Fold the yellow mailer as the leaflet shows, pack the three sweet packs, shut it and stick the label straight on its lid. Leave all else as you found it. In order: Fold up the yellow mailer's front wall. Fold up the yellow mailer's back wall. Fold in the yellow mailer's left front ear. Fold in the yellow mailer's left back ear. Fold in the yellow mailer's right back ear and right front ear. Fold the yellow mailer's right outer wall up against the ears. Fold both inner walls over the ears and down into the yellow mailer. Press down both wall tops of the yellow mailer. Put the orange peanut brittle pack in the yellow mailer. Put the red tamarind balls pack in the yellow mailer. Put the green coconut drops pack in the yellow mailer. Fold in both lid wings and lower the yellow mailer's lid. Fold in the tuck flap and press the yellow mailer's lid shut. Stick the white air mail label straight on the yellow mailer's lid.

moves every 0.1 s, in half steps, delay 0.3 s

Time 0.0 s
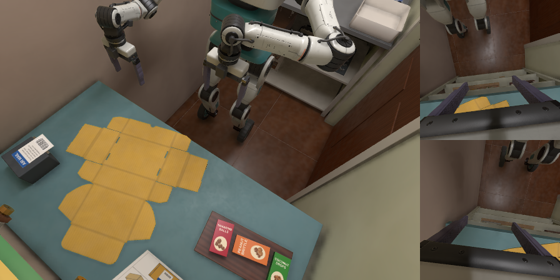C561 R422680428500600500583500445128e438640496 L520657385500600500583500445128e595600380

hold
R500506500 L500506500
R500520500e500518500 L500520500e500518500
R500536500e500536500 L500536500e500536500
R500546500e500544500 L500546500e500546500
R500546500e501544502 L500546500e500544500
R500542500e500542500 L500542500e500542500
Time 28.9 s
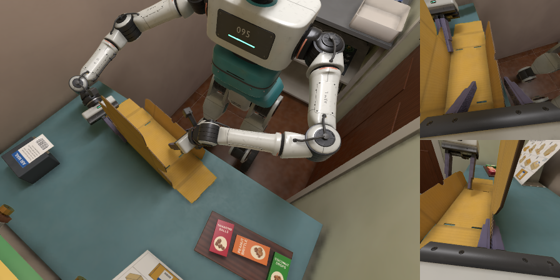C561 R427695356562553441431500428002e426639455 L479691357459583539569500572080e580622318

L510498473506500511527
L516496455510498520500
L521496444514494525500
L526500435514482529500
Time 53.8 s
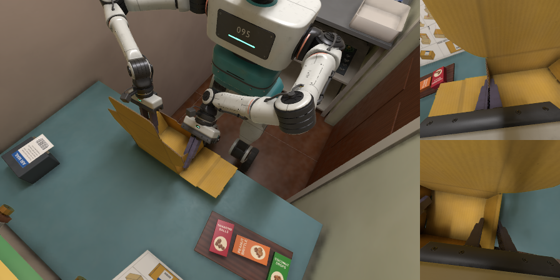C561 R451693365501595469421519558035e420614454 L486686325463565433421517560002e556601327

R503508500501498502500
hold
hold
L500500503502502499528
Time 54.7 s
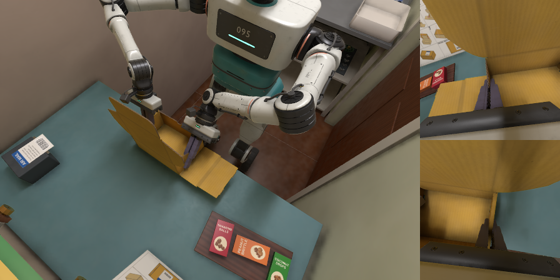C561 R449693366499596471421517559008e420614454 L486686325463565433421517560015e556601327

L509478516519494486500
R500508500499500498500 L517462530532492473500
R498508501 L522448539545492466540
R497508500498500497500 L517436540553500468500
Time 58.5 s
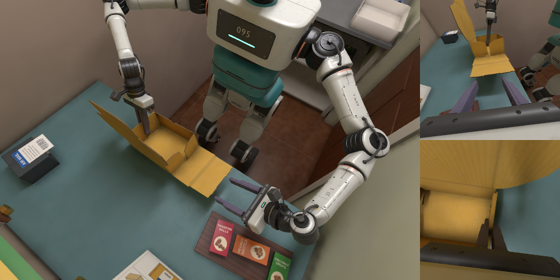C561 R445693365506593464425528560008e420615459 L521677301437558551563500578070e615628320

L426486561495498494500
L445466546496498488500
L457450540507488482500e480460487
L464446539519476476500
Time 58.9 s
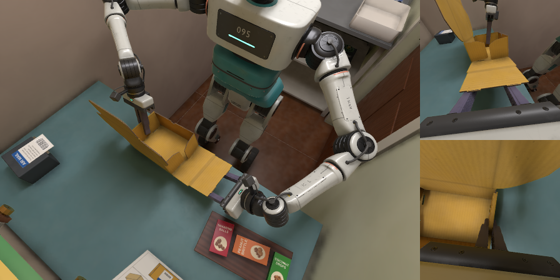C561 R445693365506593464425528560008e420615459 L505682314437559550562500578070e610632320

L466448541532462473500
L467456540543452468500
R500508500505500506500 L474470532549444466500
R502508499507500510500 L476486525551442464500
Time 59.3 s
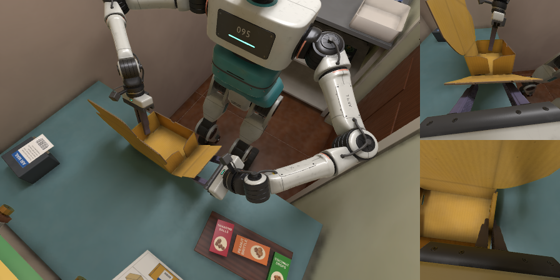C561 R445693365507593463425529560008e420615460 L495673323441565548554488583070e605624317

R505508496510500513500 L483504518551440464500
R505508494511500514500 L488518511548440467500
R507508490512498516500 L494530505538444467500
R510508487516498518500e509490436 L494540502525450466500
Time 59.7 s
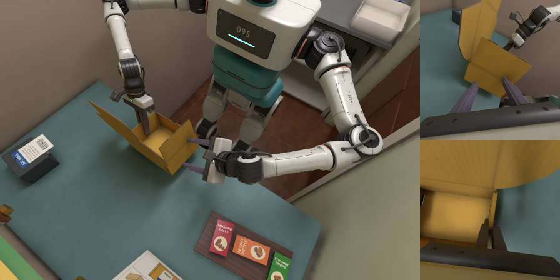C561 R445693365504594465425526561008e420615458 L489666331438564546511450586070e604619316

R514510485515498516500e510488437 L494550502505458466500
R513510488512498513500 L497552500488466467500
R513510490507498510500 L499548498471476464500e434424499
R511510492504498505500 L498544494460484460464
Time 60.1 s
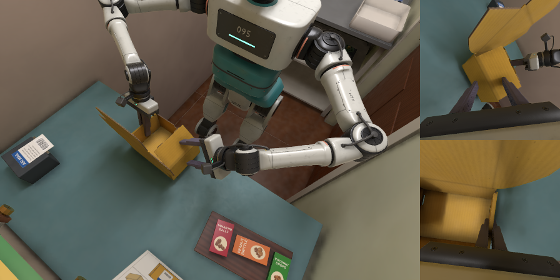C561 R446693363493596474423511563008e421613448 L488672333438568538464432563070e604615316

L499544486456486455500
R504508499 L502546479458484454500
L505552476464486459500
L502558486476490471500
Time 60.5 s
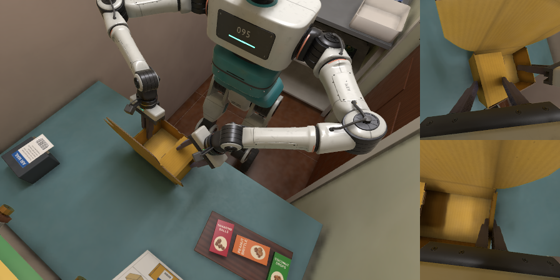C561 R447693361484597481422500563008e423612438 L487682333453587512437457564070e590601316

L509548486487494482500
L515524484494498492466
L510508490
hold
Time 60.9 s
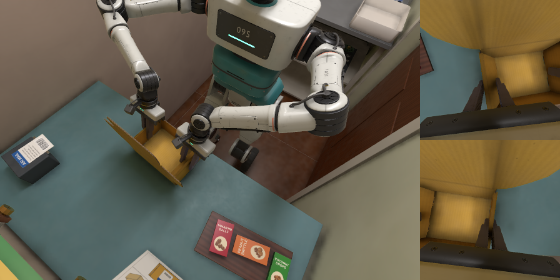C561 R447693361484597481422500563008e424612438 L488691329481597484423495563034e567594322

hold
L498504501500500500500
hold
hold
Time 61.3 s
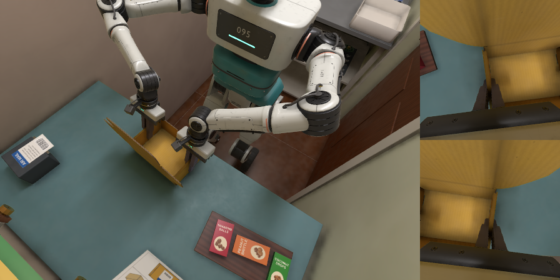C561 R447693361484597481422500563008e424612438 L490694326485597481422500562008e566595323

R503508500500498500508 L498504501500500500508
R503510500 L498506501
R503520500 L498516501
R503532500 L498528501
R504544502 L500540500500500500508
R504554502500498497508 L500550500500500500508
R505552504504498495508 L501548502503500498508
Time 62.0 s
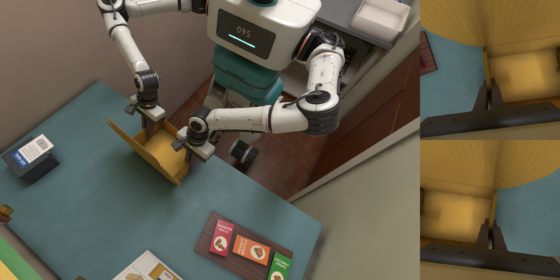C561 R447693361484597481422500563009e424612438 L490694326485597481422500563009e566595323

R504538502 L501532502504500499500
R503514500 L500512500
R503502500 L500500500502500499517
R503500500 L500498500
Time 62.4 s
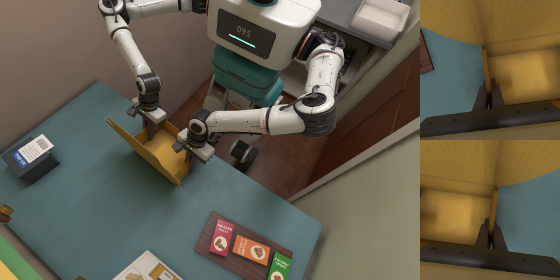C561 R447697361484597480422500563010e424614438 L490697326484597480422500563010e565598323

hold
hold
L500498500
L500490500e497490502
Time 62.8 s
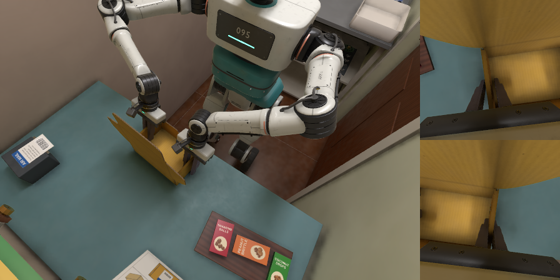C561 R448697361485597481422500563009e424614438 L490697326485597481422500563027e566597322

L497476500e498480504
L495456496
L492438493
L492430493
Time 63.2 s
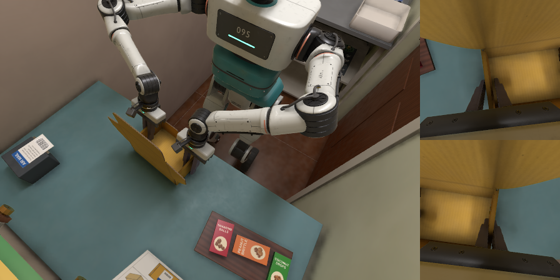C561 R448697361485597481422500563009e424614438 L490695326485597481422500562027e566596323

L492432493
L494448495
L496468498
R500500500 L497486500
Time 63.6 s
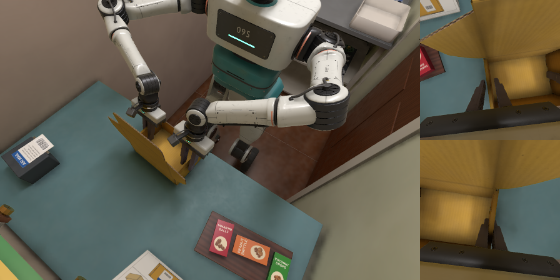C561 R448697361485597481422500562009e424614438 L489682325485597481422500563027e567590323

hold
hold
R500500500500500500517 L500500500500500500497
L500500500500500500496
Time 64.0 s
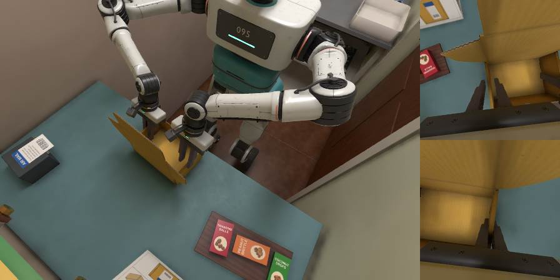C561 R448697361485597481422500562009e424614438 L488676325485597481422500563027e568586324

hold
hold
L500502500500500500497
hold
L500500500500500500497
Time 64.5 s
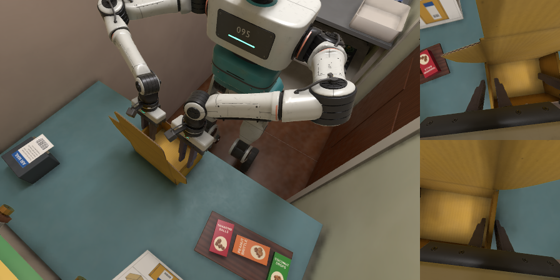C561 R448697361485597481422500562026e424614438 L488675325485597481422500563023e568586324

L500500500
L500500500500500500497
hold
L500500500500500500497
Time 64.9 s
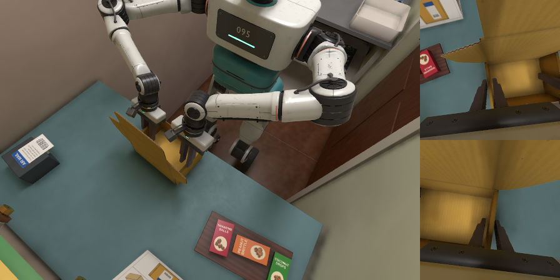C561 R448697361485597481422500562026e424614438 L488676325485597481422500563017e568587324

hold
L500500500500500500497
hold
L500500500500500500497
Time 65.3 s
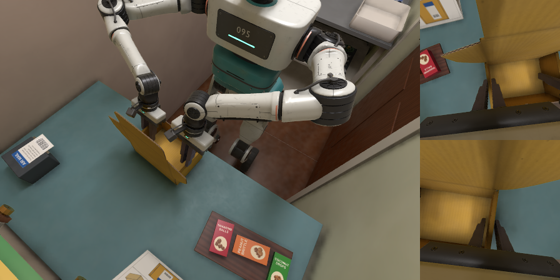C561 R448697361485597481422500562026e424614438 L488676325485597481422500563011e568587324

hold
L500502500
R499490498 L500512500
R498476497 L502522499
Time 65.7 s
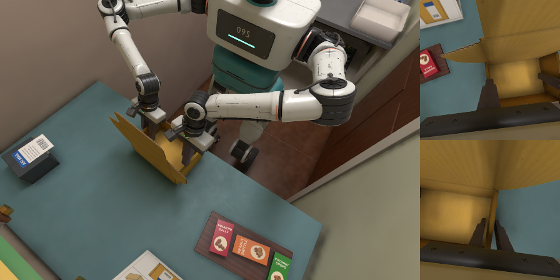C561 R448697361485597481422500562026e424614438 L488676325485597481422500563000e568586324

R498454494 L502524499
R497436492 L500526500
R496432491 L502536499
R494434489 L502544499
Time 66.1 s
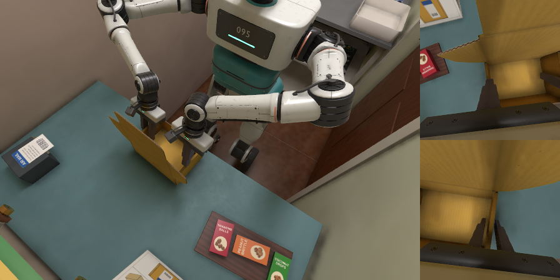C561 R448695360485597481422500562026e424613438 L488678325485597481422500563000e568588324

R494452489
R496472491 L503544498
R495488494
hold
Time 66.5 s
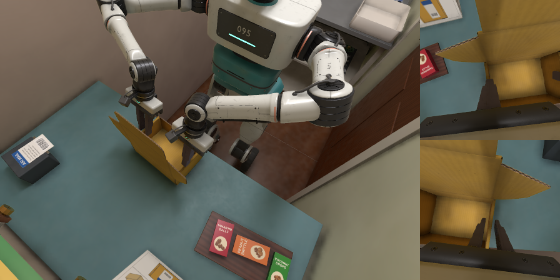C561 R447679359485597481422500562026e423607438 L488678325484597480422500563000e568588324

hold
R498504497500500500497
hold
hold
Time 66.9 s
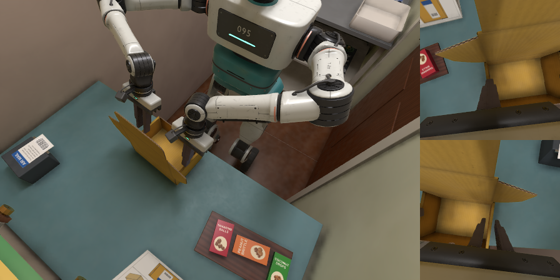C561 R447675358485597481422500562026e424605438 L488678325484597480422500563000e568588324

R498504497502500499496
hold
R496502495502500499497
hold
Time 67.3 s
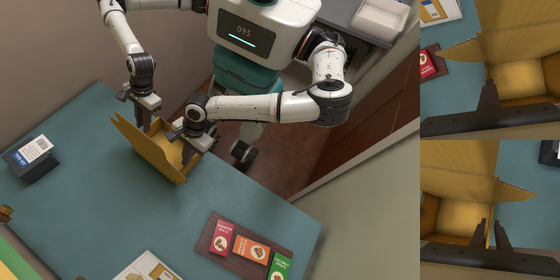C561 R447675359485597480422500562022e424605438 L488678325484597480422500563000e568588324

R499502496500500500497
R498504497
R496504495500500500497
hold
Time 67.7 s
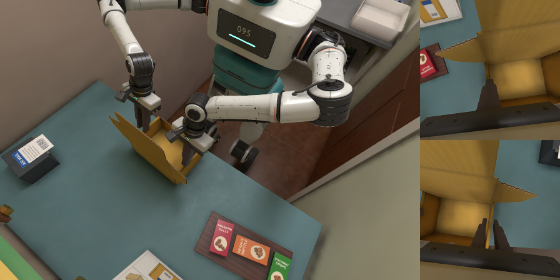C561 R447675358485597481422500562016e424605438 L488678325484597481422500563000e568588324

R498504497502500499497
Re502490499
R498504497500500500497 Le492516499
hold
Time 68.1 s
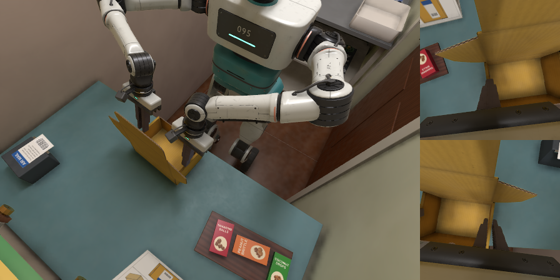C561 R447675358485597480422500562010e424605438 L488678325484597481422500563000e568588324

R496502495502500499497
hold
hold
R498506497
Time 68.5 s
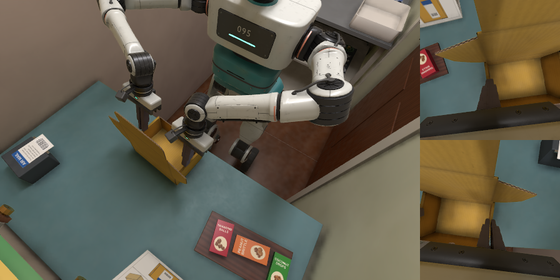C561 R447675359485597481422500562000e424603438 L488678325484597480422500563000e567588324

R498514497
R498524497
R496528495
R498528497
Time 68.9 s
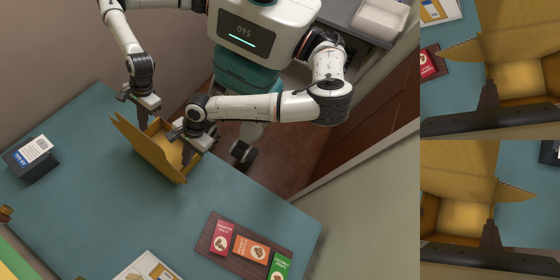C561 R447675359485597481422500562000e424603438 L488678325484597480422500563000e567588324

R498534497
R496542498
R496542498 L502544499
hold
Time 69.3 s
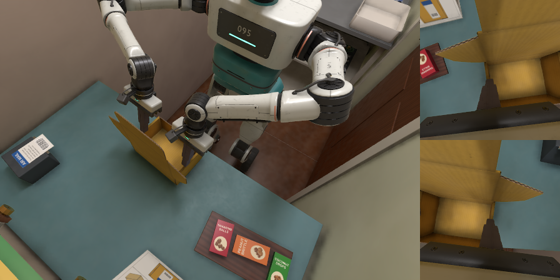C561 R447678358485597480422500562000e424605438 L488678325484597480422500563000e567588324

hold
R496522498 L502526499
R493502500502502496500 L505506496503502498500
R488472507497510490500 L519480486502510499500
R482448516493520480500 L541460472500522500500
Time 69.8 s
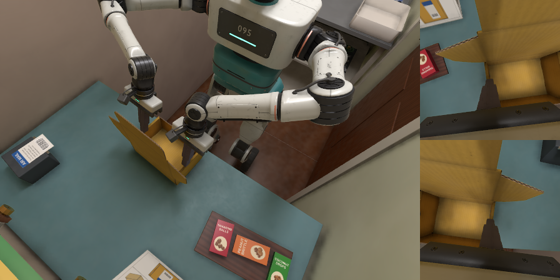C561 R447678358484597480422500562000e424605438 L488678325483597480422500563000e567588324

R480448527489528466500 L568464457498536501500
R475466536486536455500 L586488438498546501540
R470476540486540451500 L585506423498550501540e616520481
R472478539486542451500 L576512415500548500540e597526489
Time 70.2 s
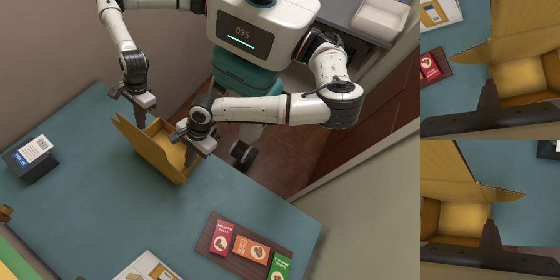C561 R445673360491598480427508568000e422604443 L492674321483597482428500569000e575586322

R471478534487540450500 L570514410500548500540e575536493
R472480529490538450540 L563518405500548500540e558536497
R472482519493538448540 L562518403500548500540
R472484509496536445540 L562518403499546498500
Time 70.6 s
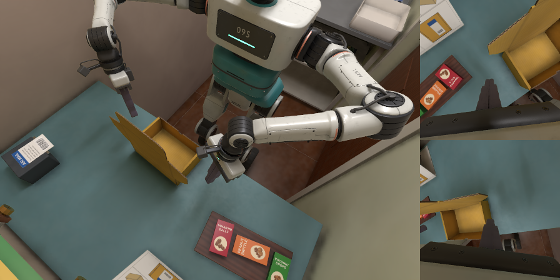C561 R439666368518593468458537583000e420607465 L510673306477597489456500590011e599590318

R471486494501532444540 L561518404499546498500
R472490483502528443540 L561518404497548500500
R475492476502526443524 L559518408498546501500
R475492476504526445500 L555516414499542498500
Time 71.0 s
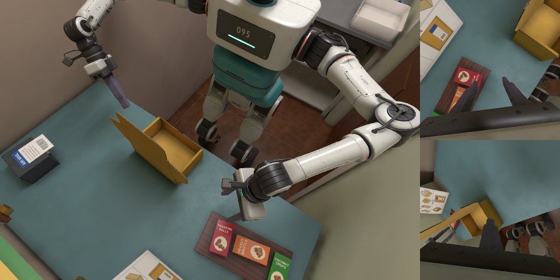C561 R432661373542578453502550586004e421611477 L525676284474597498490499600072e609598317

R475492474505526444500 L543512430497534500500
R474492472507526442500 L530508450497524500500
R474492472504526442500 L517504472497512500500
R474492475504526442500 L504502489499504498500
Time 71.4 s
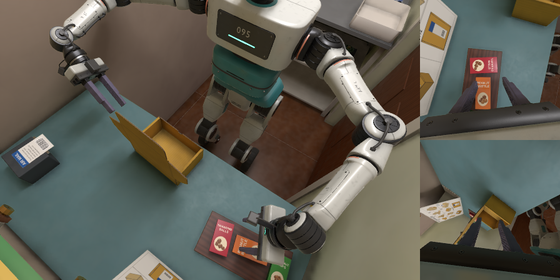C561 R426659369560557444540539583050e421615473 L538680264475596507524499597072e604605316

R478494481504522455500
R485494486503516470500
R493496490502508483500 L502500499
hold
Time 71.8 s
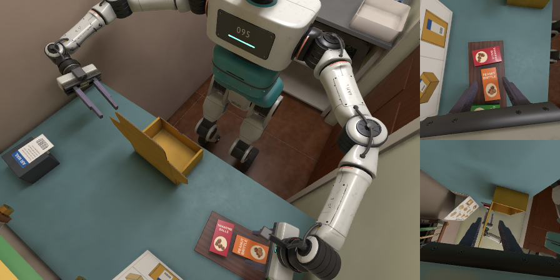C561 R420657363568530433567511573050e421622465 L542681258475596510535500594072e597608315

hold
hold
hold
hold
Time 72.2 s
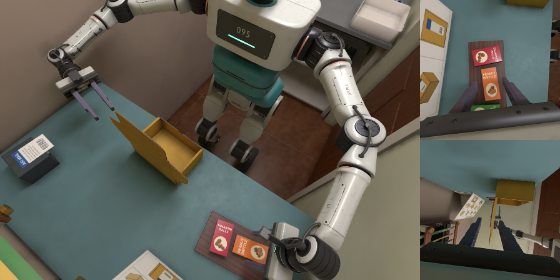C561 R418656360567521428573499568050e421625464 L542681258476597509535500594072e597608315

hold
L503500500
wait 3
L506510498
L512522496500500500497
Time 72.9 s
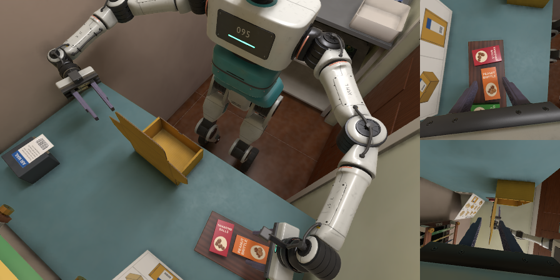C561 R418656361567521428573499568050e421625464 L542681258476597509535500594072e597608315

L511542494
L505556496
L500556500
L500542500498500501497
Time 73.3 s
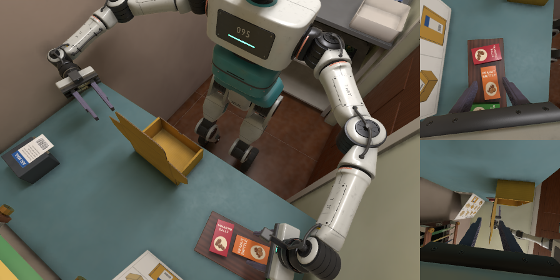C561 R418656361567521428573499568050e421625464 L544683257476597509535500594072e597609315

L500522500
L500508500500500500497
hold
L500500500500500500497
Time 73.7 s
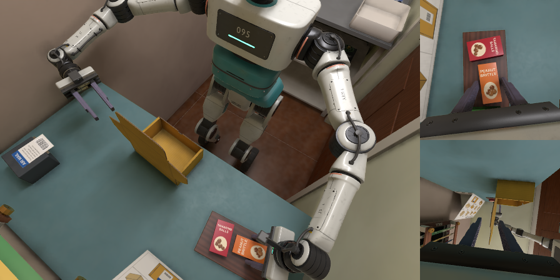C561 R418656361567521428573499568050e421625464 L544694257476597509535500594066e596615315

hold
L500498500500500500497
hold
L500500500500500500497
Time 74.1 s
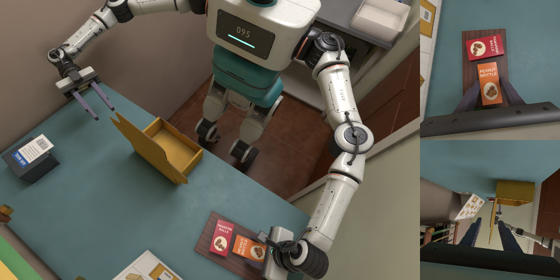C561 R418656361567521428573499568050e421625464 L544695257476597509535500594060e595615315

hold
L500500500500500500497
L500488500
L500472500
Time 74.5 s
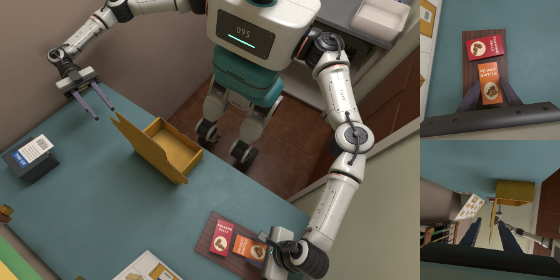C561 R418656361567521428573499568050e421625464 L544695257476597509535500594055e596615315

L500448500
L498430504500498500500
L484440525500488500500e537454502
L464464552500476500500
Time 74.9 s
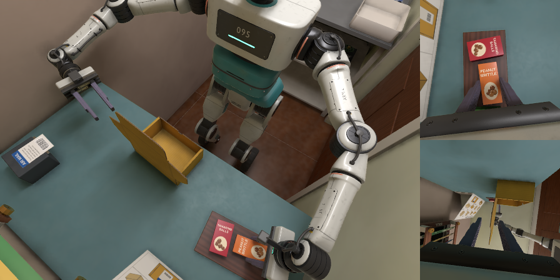C561 R418656361567521429573499568050e421625464 L544692257476597509535500594054e596614315

L454480572500468500500
L445482586500458500500
L435482599503452500500
L429482606503450500500
